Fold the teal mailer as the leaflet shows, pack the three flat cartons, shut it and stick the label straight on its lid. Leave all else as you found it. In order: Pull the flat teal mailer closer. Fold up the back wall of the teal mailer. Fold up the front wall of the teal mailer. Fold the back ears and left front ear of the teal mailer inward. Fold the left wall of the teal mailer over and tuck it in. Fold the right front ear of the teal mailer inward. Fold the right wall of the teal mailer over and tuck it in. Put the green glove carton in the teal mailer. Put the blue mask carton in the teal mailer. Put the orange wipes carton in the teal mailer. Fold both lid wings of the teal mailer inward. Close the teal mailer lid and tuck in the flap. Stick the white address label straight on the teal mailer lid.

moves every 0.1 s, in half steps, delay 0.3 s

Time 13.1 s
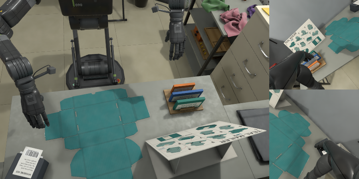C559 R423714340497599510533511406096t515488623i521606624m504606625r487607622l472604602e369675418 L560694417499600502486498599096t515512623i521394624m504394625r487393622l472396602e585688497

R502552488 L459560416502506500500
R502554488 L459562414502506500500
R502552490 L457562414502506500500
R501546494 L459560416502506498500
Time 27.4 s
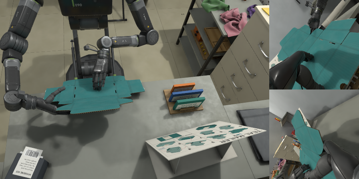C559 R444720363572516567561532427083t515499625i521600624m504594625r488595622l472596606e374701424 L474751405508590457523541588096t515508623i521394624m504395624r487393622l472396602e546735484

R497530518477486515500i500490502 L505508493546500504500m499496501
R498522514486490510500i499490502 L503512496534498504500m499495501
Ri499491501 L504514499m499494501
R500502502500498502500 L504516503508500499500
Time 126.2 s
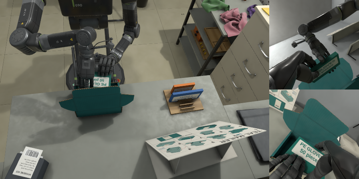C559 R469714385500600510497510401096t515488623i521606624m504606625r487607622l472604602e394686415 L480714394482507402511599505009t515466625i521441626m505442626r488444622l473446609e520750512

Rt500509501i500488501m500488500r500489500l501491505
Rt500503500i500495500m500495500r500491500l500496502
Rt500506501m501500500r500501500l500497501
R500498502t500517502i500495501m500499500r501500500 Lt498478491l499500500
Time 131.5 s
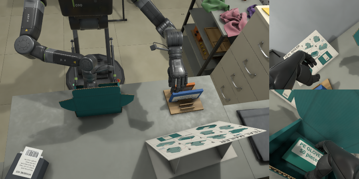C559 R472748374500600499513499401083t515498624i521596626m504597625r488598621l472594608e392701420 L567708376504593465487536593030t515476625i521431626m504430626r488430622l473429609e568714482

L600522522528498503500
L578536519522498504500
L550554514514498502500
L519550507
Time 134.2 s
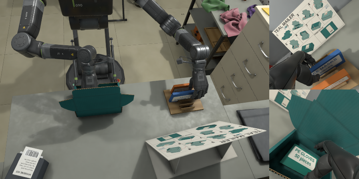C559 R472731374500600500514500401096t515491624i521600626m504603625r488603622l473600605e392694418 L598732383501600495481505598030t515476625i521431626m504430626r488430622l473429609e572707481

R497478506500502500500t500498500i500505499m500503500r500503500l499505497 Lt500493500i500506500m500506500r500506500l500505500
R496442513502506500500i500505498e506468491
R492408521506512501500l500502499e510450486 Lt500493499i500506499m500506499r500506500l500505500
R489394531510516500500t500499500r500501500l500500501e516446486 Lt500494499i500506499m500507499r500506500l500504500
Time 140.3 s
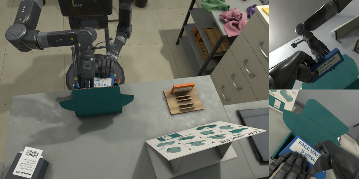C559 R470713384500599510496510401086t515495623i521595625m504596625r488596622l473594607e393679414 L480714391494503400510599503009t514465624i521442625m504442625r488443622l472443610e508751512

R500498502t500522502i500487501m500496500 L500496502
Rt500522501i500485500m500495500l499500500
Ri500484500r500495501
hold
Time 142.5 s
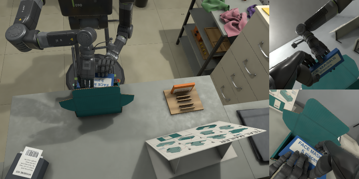C559 R469714384500599510496510401079t515499625i521593625m504594625r488594621l472591609e393679414 L480714391494503400510599502030t514476624i521431625m504430625r487430622l473429610e509751512

L512496526
L529494547502502500500
L553496547508504499500
R502502500498498500500 L574498530516508501500
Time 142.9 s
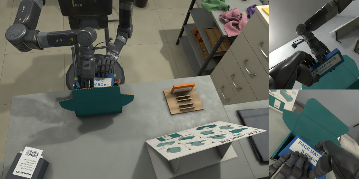C559 R469714384500599510496510401079t515499625i521592625m504594625r488594622l472591609e393679414 L481714392494503400510599503030t515476624i521431625m504430625r487430622l473429610e510751513

R505524485494492499500 L591500501524512500500
R509552467490482500500 L601502478533516499500
R511568457488478500500 L603502464535518500500
R511572459486478500500 L605504463536518500500
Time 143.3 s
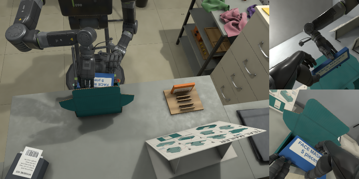C559 R470715383501600509498509400079t515499625i521592625m504594625r488594622l472591609e393680414 L494714398489514402510599512030t515476624i521431625m504430625r487430622l473429610e523749521

R507570473490486498500 L603502464536516500500
R502570486494492499500e493532507 L601498464536512500500
R499570496e495530507 L597490465537504498500
R498562500 L586486468537496498500
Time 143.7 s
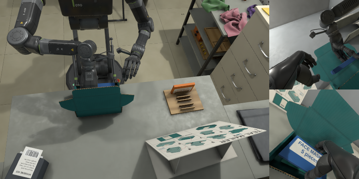C559 R472729375499600501512501401079t515499625i521592625m504594625r488594622l472591609e391687416 L514716391477537410513593535030t515476624i521431625m504430625r487430622l473429610e550738515

R498546502 L574478472535486498500
R497530504 L561476474535480498500
R498514502 L555474477533476497500
R498504502 L553472476531474495500
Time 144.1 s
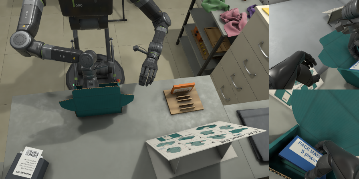C559 R472742374499600500513500401079t515499625i521592625m504594625r488594622l472591609e391693417 L533715384478559422514581557030t515476624i521431625m504430625r487430622l473429610e566725508

L553472476531474495500
Rt501519501i499485500m499498500r500496501 L553472476531476495500
L554474479533476495500
L558478481533476495500
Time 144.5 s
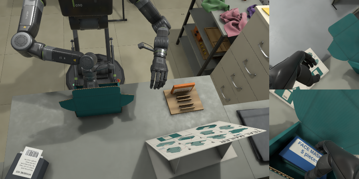C559 R472744374500600500513500401079t515499625i521592625m504594625r488594622l472591609e391694418 L543711380490574433505567574030t515476624i521431625m504430625r487430622l473429610e564726500

L568484493533478497500
L578492509535482500500
L589504529534486502500
L594514542532490501500
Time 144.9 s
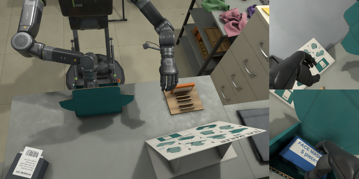C559 R472744374500600500513500401079t515499625i521592625m504594625r488593622l472591609e391694418 L557707376502589454492546588030t515476624i521431625m504430625r487430622l473429610e567717486

L595522552530494503500
L593522554528496505500
L590526555528496505500
L585532552528496503500
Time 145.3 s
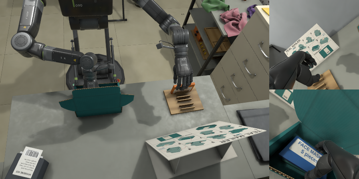C559 R472744375500600500513500401079t515499625i521592625m504594625r488593622l472591609e391694418 L576711384504597475484525596030t515476624i521431625m504430625r487430622l473429610e574708487

L565546539520496501500
L537558522512498502500
L514546512
hold
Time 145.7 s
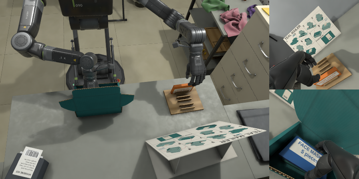C559 R472744375500600500513500401079t515499625i521592625m504594625r488593622l472591609e391694418 L592717394502600491482509598030t515476624i521431625m504430625r487430622l473429610e578704491

hold
hold
hold
hold
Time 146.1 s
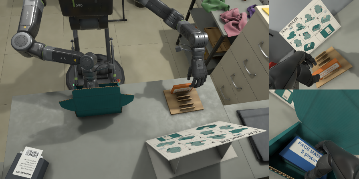C559 R472744375500600500513500401079t515499625i521592625m504594625r488593622l472591609e391694418 L595724396501600495481505598030t515476624i521431625m504430625r487430622l473429610e578705493

hold
L496496501
hold
hold
Rt500518501i499485501m500498501r500498500
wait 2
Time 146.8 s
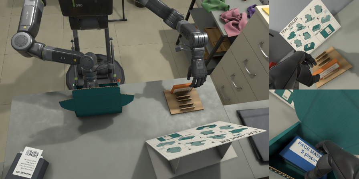C559 R472744375500600500513500401079t515499625i521592625m504594625r488593622l472591609e391694418 L595724396501600495481505598030t515476624i521431625m504430625r487430622l473429610e578705493

Rt500509501i500493500m500499500r500499500l500501500 L498524500
Rt501500500i500500499m500500499r500499500l500501500 L498548500
Rt500499500i500501500m500501500r500501500 L498556500
R498494502t500499500i500501500m500502500r500502500l500501500 L498538500500498500500
R498468502t500499500i500502500m500503500r500503500l500503499 L498520502
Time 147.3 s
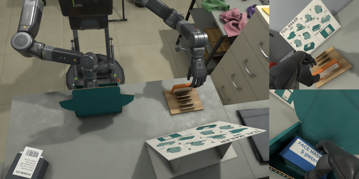C559 R472744375500600500513500401080t515498625i520592625m504594626r488594622l472591609e391694418 L595725396501600495481505598030t515476624i521431625m504430625r487430622l473429610e578705494

R496440499t500499500i500502500m500504500r500503500l500503499
R498420500t500499500i500502500l500502499
R498424502t500499500i500504500m500503500r500503500l500504498e502460490 L498494502
R500450502i500504500r500503500l500507497e501470494
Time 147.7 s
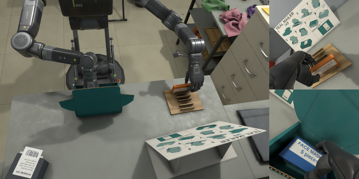C559 R472743375500600500513500401085t515495625i521595625m504596625r488596622l472592608e391693417 L595734395501600495480505598030t515476624i521431625m504430625r487430622l473429610e576709495

Rl499507497
hold
R498498502
hold
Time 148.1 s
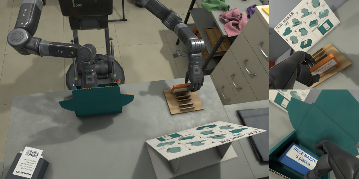C559 R472729375500600500513500401091t515494625i521600625m504600625r488600622l473597606e391686416 L595734396501600495480505598030t515476624i521431625m504430625r487430622l473429610e576709495

R497478508500502498500t500499499r500501500 Lt500495500i500504500m500505500r500505500l500505500
R493444515504508499500
R492414525506512501500t500499500 Lt500495500i500504500m500505500r500505500l500505500
R491404533510516502500 Lt500495500i500504500m500505500r500505500l500505500
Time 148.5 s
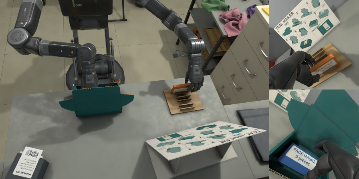C559 R472728375500600500513500401091t515494625i521601625m504600625r488600622l472600605e391686416 L595734395501600495480505598028t515475624i521432625m504431625r487431622l473430610e576709495

R490404537512518502500e515448492 Li500504500m500505500r500505500l500506500
R488404537512518500500e513442494 Lt500496500i500504500m500505500r500505500l500506500
R489420529508514501500e511444496 Lt500496500i500504500m500505500r500505500l500506500
R493458515506508501500e506466499 Lt499500500i500504500m500505500r500505500l500506500
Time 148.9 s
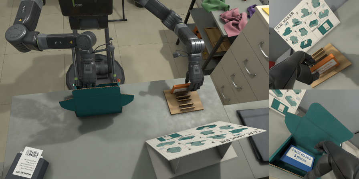C559 R471713380500600505504505400093t515493624i521600625m504600625r488601622l472600605e392680415 L595734396501600495480505598017t515469624i521437625m504438625r487437622l473436610e576709495

R497488506 Li500504500m500500499r500503500l500506500
Li500505500r500500499
L498492502t500497499i500502500m500501500r500501499l500501499
L498478502t501488497i500503499m501504500
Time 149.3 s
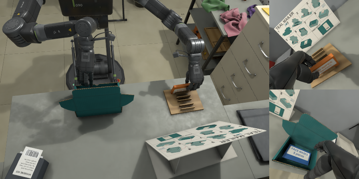C559 R470700384501599510496510401092t515493625i521600625m504600625r488601622l472600605e394670414 L595734396501600495480505598012t515469625i521442625m504442626r487443622l472445610e576708495

L498458502t502479493i499507496m501506498r501502500
L498442502t502475491i499511495m501507497r501502499
L498420502i499512495r501504499
L498398502
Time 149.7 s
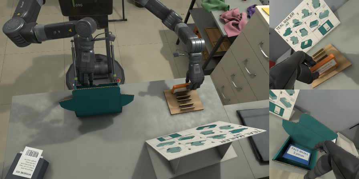C559 R470701384500599511496511401092t515493625i521600625m504600625r488601622l472600605e394670414 L595731395501600495480505598010t515467624i521443625m504443626r487443622l472446609e577707494

L481398491494502499500m500507497r500502499
L449420475487502496500i500513495r500502499
L420452458479504494500
L405472450472504495500
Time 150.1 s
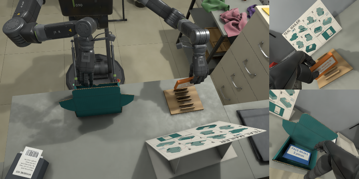C559 R470701384500599511496511401092t515493625i521600625m504600625r488601622l472600605e394670414 L595716395501600495480505598008t516466624i521442625m505443625r488444621l472446609e578703492

L398486445468506497500
L397492447468506495500
L398494455466508496500
L400500467466512498500
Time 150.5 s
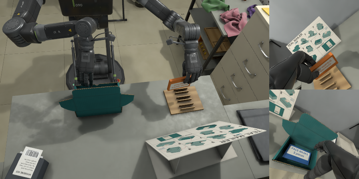C559 R470701384500599511496511401092t515493625i521600625m504600625r488601622l472600605e394670414 L577707385504597477484524596008t516466624i522442625m504443625r488444621l472446609e575706486

L408506483464516500500
L421514501465520500500
L434518518465522502500
L439522526467524503500
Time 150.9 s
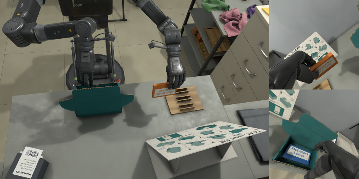C559 R470701384500599511496511401092t515493625i521600625m504600625r488601622l472600605e394670414 L560706377503590457490543590008t516466624i522442625m504443625r488444621l472446609e570713484

L441522527467526503500
L441522527467526503500
L443522527467526505500
L441522527467524505500t500478492
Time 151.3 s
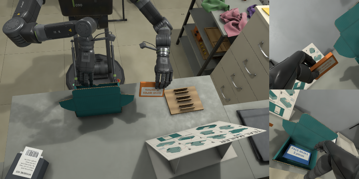C559 R470701385500599511496511401092t515493625i521600625m504600625r488601622l472600605e394670414 L546710379494578437502563578008t516466624i522442625m504443625r488444621l472446609e566723494

L435520526467520505500
L421518525465516502500
L403514523463508502500
L392506519463498502500
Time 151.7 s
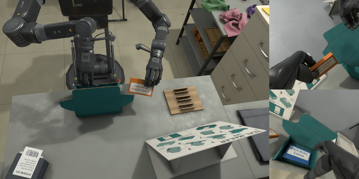C559 R470701384500599511496511401092t515493625i521600625m504600625r488601622l472600605e394670414 L534714384480561424512579560008t516466624i522442625m504443625r488444621l472446609e565726506

L386500514465490502500
L389494510469484501500
L387494510471482501500
L387494508471482503500
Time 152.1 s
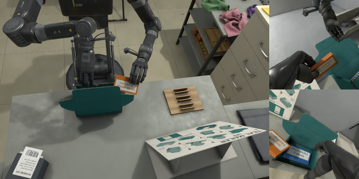C559 R470701384500599511496511401092t515493625i521600625m504600625r488601622l472600605e394670414 L513716388478538410512592536008t516466624i522442625m504443625r488444621l472446609e545741511

R498512502e496500499 L389494508471482503500
R498540502e490512500 L389494508469482503500e374510500
R498548502 L410494507475484502500e411502498
R500526502 L455496503
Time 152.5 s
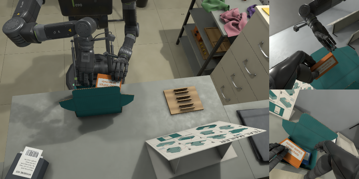C559 R470701384500599511496511401092t515493625i521600625m504600625r488601622l472600605e394670414 L491714389490519402507598518008t516466624i522442625m504443625r488444621l472446609e513750513

R502506502
L502498502
hold
hold
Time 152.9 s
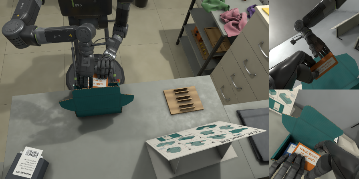C559 R469708384500599511496511401092t515493625i521600625m504600625r488601622l472600605e393673414 L479713389497508400505600508008t516466624i522442625m504443625r488444621l472446609e502751513

hold
L502500500t499479492
hold
hold
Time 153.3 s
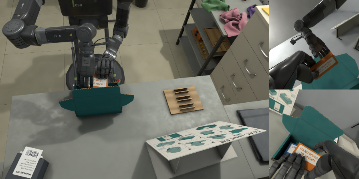C559 R469708384500599511496511401092t515493625i521600625m504600625r488601622l472600605e393673414 L479713390497508400505600508008t516466624i522442625m504443625r488444621l472446609e502751513

L502498502
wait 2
R500520502t500502500i500496501m500496501r500498500l500498501 L499496504494504497500
R500538502t500507500i500490501m500491501r500493500l500493503 L499496504491506494500
R500534502t500511500i500487500m500488500r500489500l500490504 L500498502493506495500
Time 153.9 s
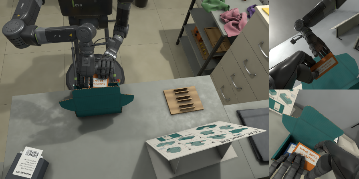C559 R469708384500599511496511401092t515493625i521600625m504600625r488601622l472600605e393673414 L480714389497508400505600508008t516466624i522442625m504443625r488444621l472446609e502751512

R500512500t500510500i500490500m500489500r500489500l500491503
Rt500509500i500502500m500495500r500491500l500494502
Rt500503500i500499500m500499500
Rt500512500i500494500m500498499r500499500
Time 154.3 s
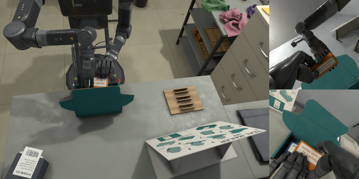C559 R469713384500599511496511401073t515502625i521589626m504590626r488592622l472592608e393676414 L480714390494504400508600504008t516466624i522442625m504443625r488444621l472446609e508751511

Rt500522500i500488500m501495499r500499500
Rt500524499i500489500m501494499r500498500
Rt501524499i500487500m501492500l500498500
Lm500508496r500503499
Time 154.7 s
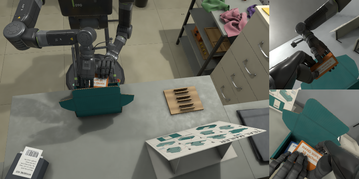C559 R469714384500599511496511401071t515503625i521589626m503589625r487589622l472587610e392676414 L480713390493504400508600504008t516466624i522442625m504443625r488444621l472446609e508751511

Rm500491499
Rm500492499
hold
Lt499484495i499510497m501506498
Lt500495499i500503499m500502499r500501500
Lt500501500i500499500m500499500r500499500
Li500498500r500498500l500498500
Lt500501500i500498500m500498500r500498500l500497500
Lt500502500i500498500m500497500r500497500l500497500
